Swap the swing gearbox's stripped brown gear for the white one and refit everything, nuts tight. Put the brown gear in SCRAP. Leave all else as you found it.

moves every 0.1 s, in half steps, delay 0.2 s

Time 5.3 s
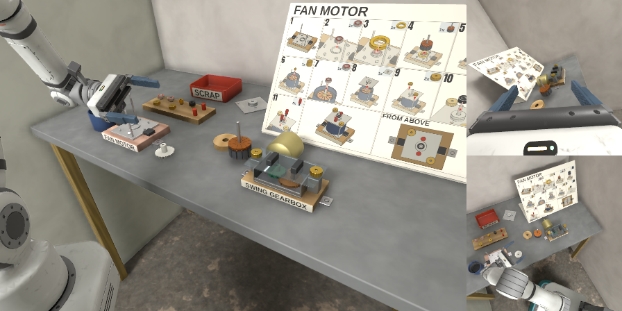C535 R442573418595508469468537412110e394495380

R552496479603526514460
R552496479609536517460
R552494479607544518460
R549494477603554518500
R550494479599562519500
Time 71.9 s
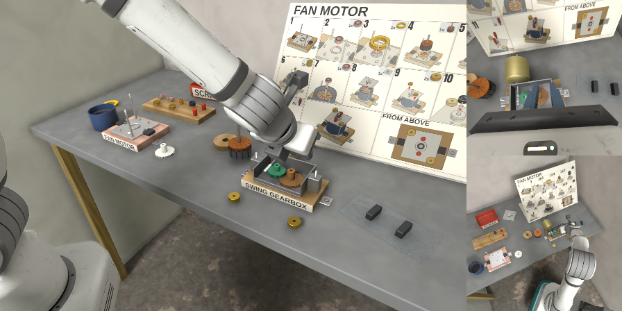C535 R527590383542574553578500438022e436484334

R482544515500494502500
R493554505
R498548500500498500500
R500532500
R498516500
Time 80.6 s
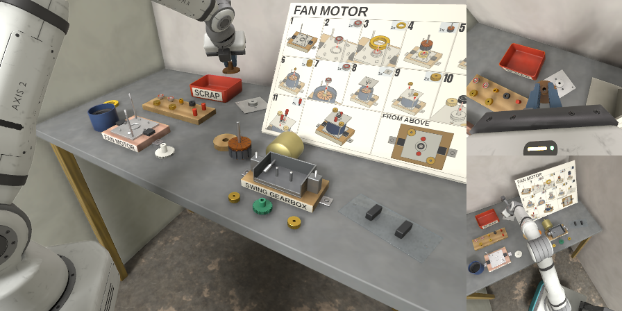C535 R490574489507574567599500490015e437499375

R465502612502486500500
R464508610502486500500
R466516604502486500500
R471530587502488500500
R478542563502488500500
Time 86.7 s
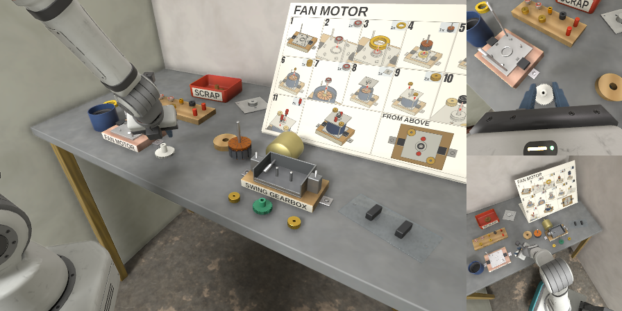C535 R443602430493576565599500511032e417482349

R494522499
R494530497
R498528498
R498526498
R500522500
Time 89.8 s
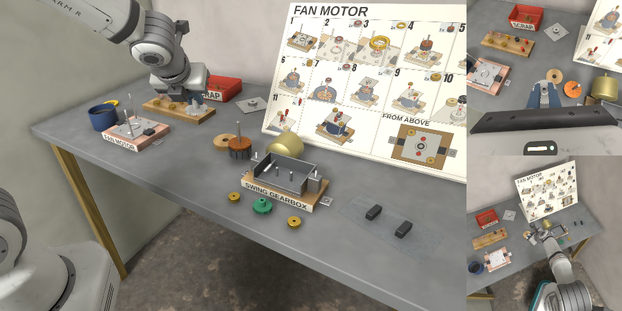C535 R474574417514576564598500479014e407478329

R601502440500516498500
R599500438500516498500
R596502434500518500500
R594506433498518500500
R592514433500518498500
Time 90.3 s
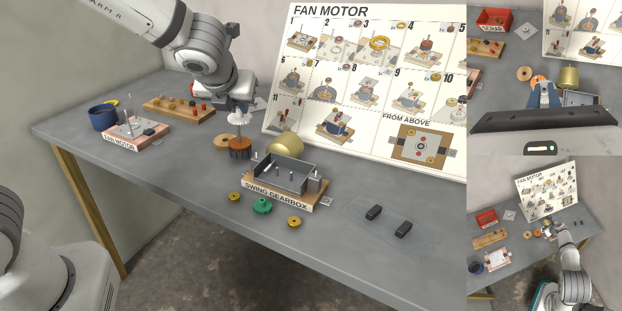C535 R500574402522576561594500465014e416479332

R584534438500518498500
R571556446500520500500
R553574460498520500500
R533582473500518500500
R514570486500514500500
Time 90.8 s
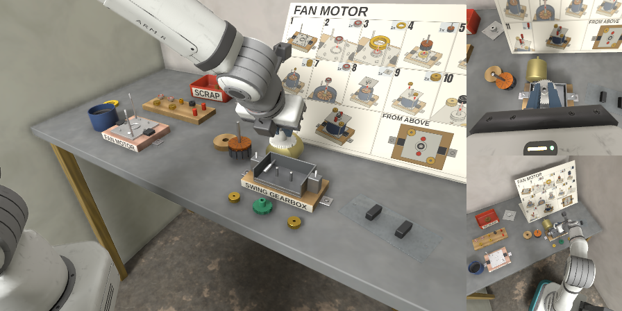C535 R521582387532576557587500451014e430482332

R505550495
R500524500498504500500
hold
hold
hold
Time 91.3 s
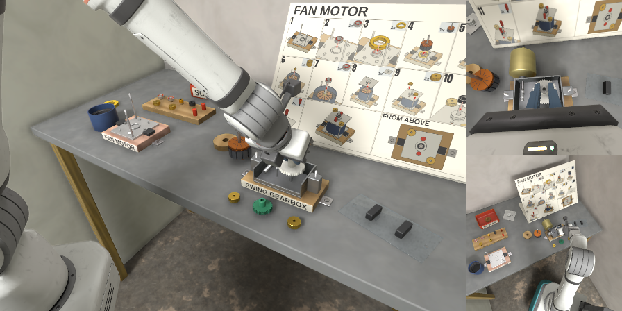C535 R525595384537576553582500443014e440486335

hold
R498508500
R498516500
R498524500
R500524500
R500524500
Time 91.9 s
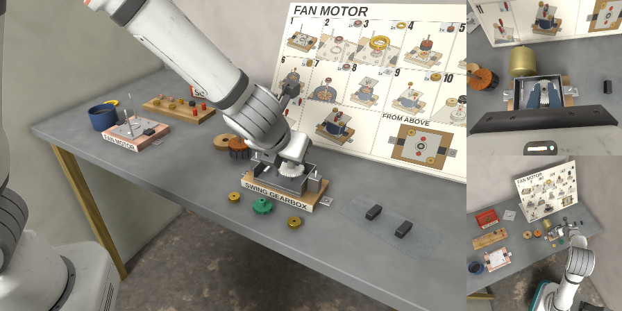C535 R524597384537576553582500443014e441486335

R498526500
R498526500
R498522500
R498514500
hold
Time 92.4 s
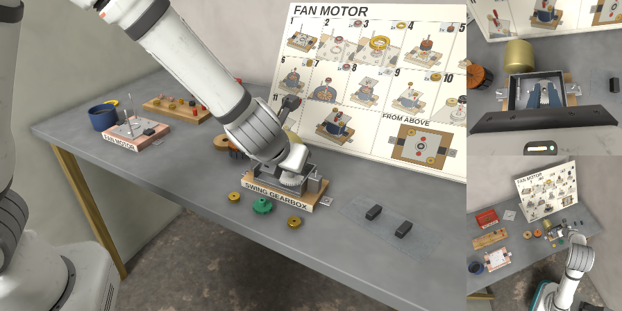C535 R525603384537576553582500443014e445488336

hold
R498504500500500500511
hold
hold
hold
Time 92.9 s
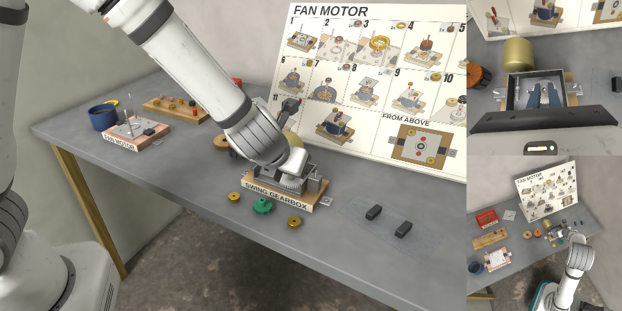C535 R525604384537576553582500443016e446489336

R500496500
R500484500
R500470500500500500504
R497450496500502500500
R490440489500504500500
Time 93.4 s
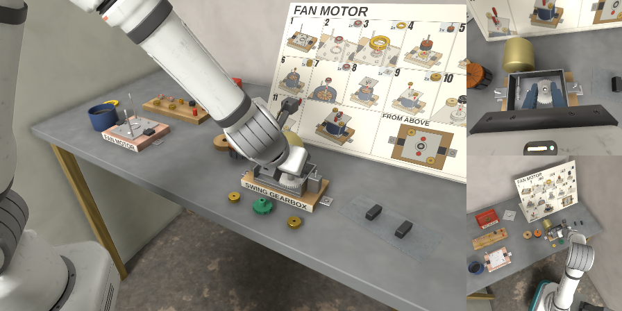C535 R524603384537576553582500443029e445489336

R476454475500506500500
R460482461500506500500
R447510449500506500500
R438526444500506500500
R445532449500506500500
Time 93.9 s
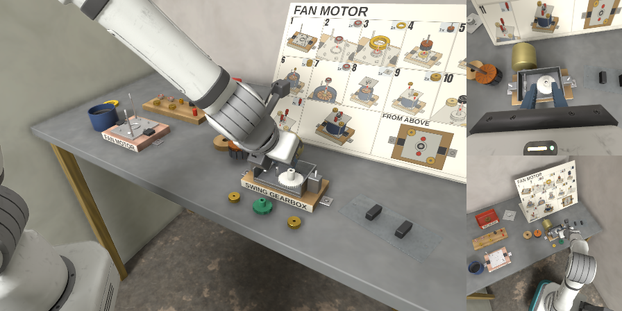C535 R519594378539576552580500440029e434483332

R458530461500504500500
R477530479500504500500
R488528489
R497518496
R500506498
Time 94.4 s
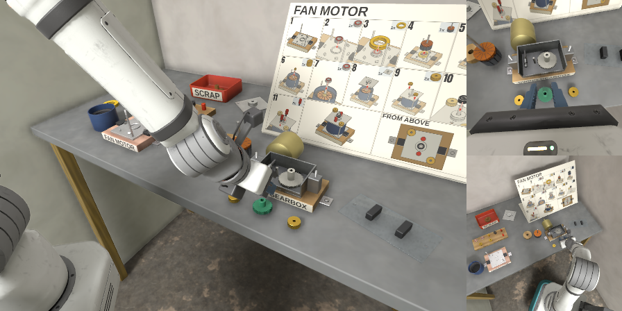C535 R508601368542575550577500436029e430482329

hold
hold
R500508502
R498518502
R498522502
R498522500
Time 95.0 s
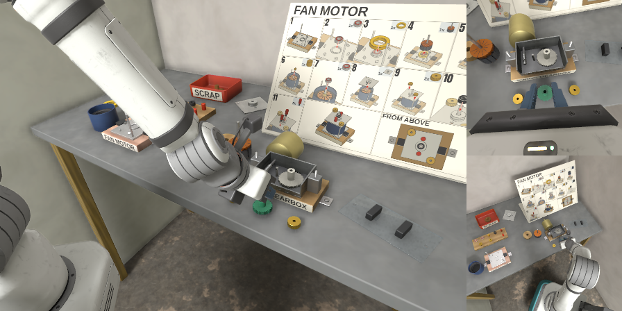C535 R508603368542576550577500436029e432482329

R500520500
R500518500
R500512500
hold
hold
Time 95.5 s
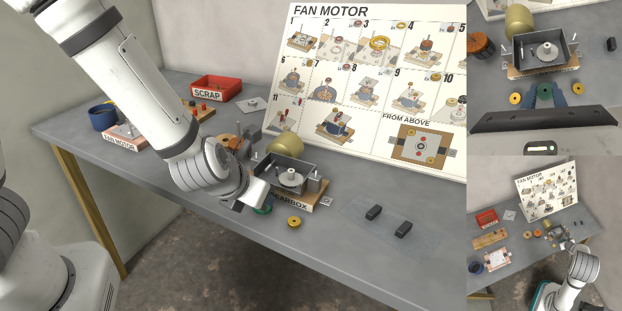C535 R508609368542576550577500436029e437484330

R500498500500500502478
hold
R500500500500500500500
R500500500
hold
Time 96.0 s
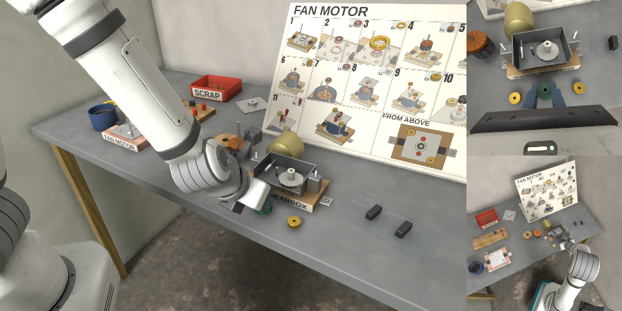C535 R508609368542576550577500436020e438485330

hold
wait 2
R500486500
R502468500
R502440502500496500500
R503422508500494500500
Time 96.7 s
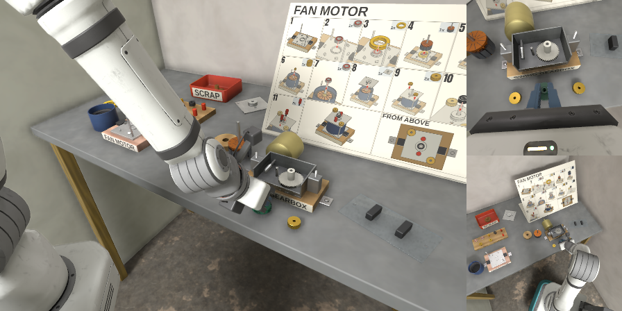C535 R508608368542576550577500436013e437484330

R514424526500494500500
R523438549500494500500
R534464572500494500500
R539484581500494500500
R534502572502494500500
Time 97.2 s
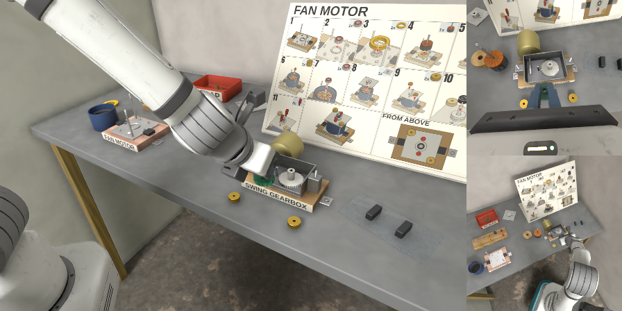C535 R510592373539576552580500439013e425480329

R525510553
R514514530502498500500
R506518515500498498500
R503514504
R500506500
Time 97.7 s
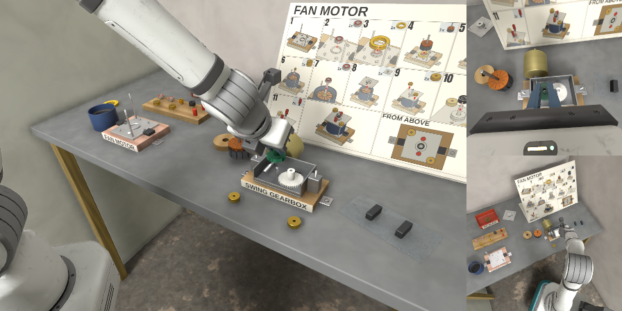C535 R517592389537576554582500443013e433483335

hold
hold
R498508498
R498516498
R498524498
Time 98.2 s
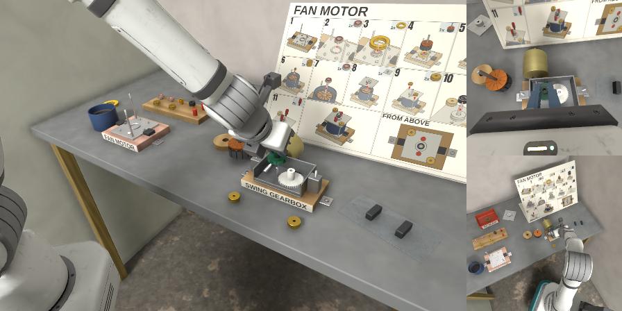C535 R517593389538576554582500443013e434484336

R500526500
R500526500
R498526500
R498524500500500502500
R498520500
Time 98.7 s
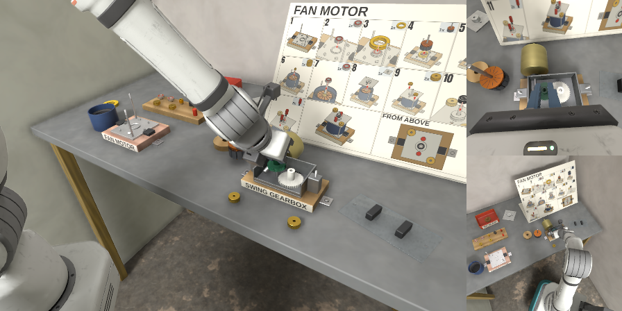C535 R517599389538575554582499443013e438485337

R498514500
hold
hold
R498504500500498500510
R498504500500498500509
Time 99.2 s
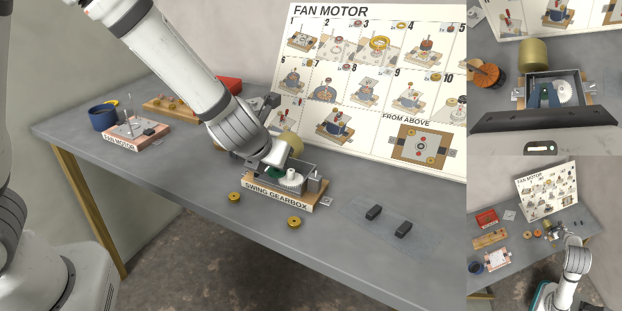C535 R517603389538575554582500443013e441487338

hold
hold
R500494500
R500480500
R500462500500502500500
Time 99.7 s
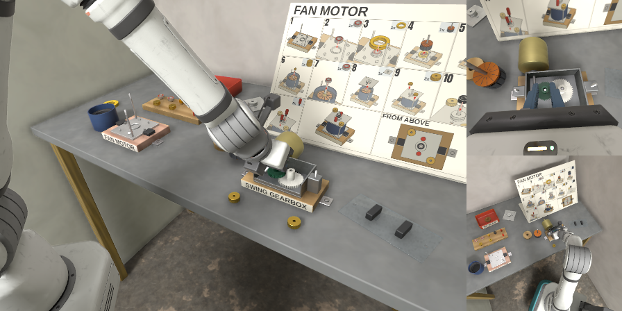C535 R517603389537575554583500444022e441487338

R502438500500506500500
R502420500502508500500
R502410500502510498500
R504412497502510498540
R511424494502510498540
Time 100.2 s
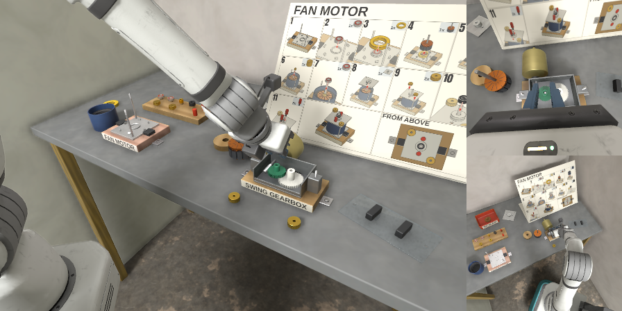C535 R517592389539575553581500441022e432483335

R522444487502508500540
R543480472502508500540
R563514457502508500540
R577538445502508500540
R585548440502510498500
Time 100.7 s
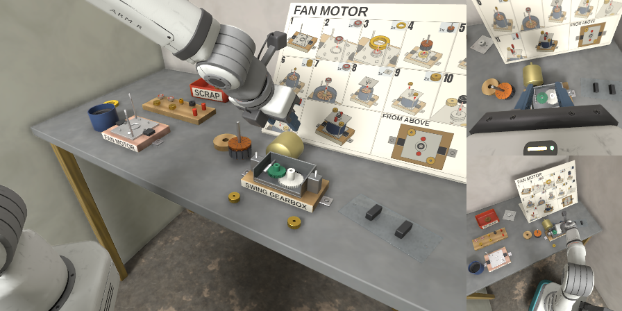C535 R521576386544574551576500435048e424480332

R588550436502510498500
R590552435502510498500
R590550435502510498500
R588550438502510498500
R585548440502510498500
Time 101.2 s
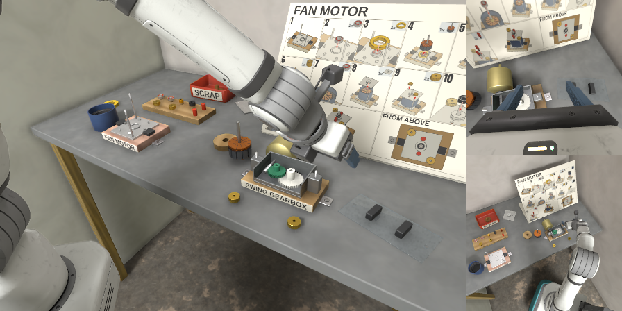C535 R543587371548573549571501429088e443487331

R581548443500510498500
R562542453500508498500
R542538470500508498500
R524536483
R511534492500504498500
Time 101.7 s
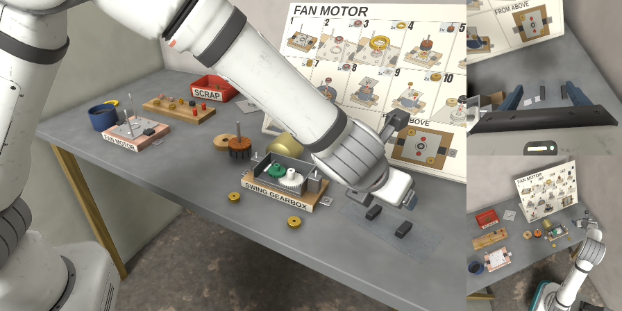C535 R564599357553572546565501424088e462498326

R504520497
hold
hold
R500500500
R500502500
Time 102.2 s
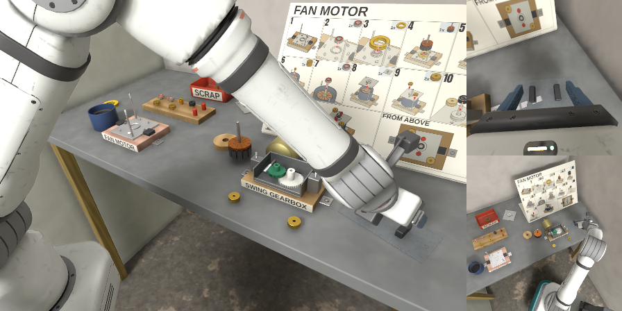C535 R567606354555571544562500422088e467502326

R498508500
R498516502
R498522502
R498522502
R498520500
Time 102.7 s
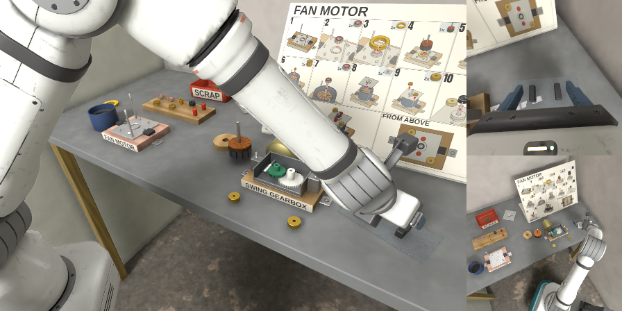C535 R567607354555571544562500422088e467503326

R500518500
R500512500
hold
hold
R500498500500500500474
